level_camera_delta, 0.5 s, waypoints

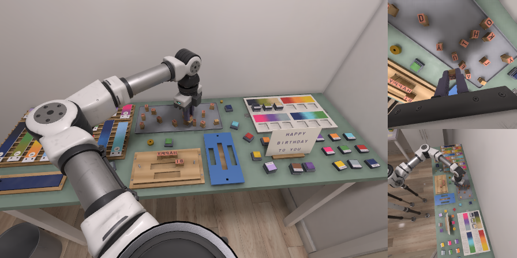R -20 493 516, 0 100 2, 55 -1 83, 16. Base. Head -13 48. Camera 571, 0 74 67, 100 0 0

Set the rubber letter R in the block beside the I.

R459502368499445499493 B499500500
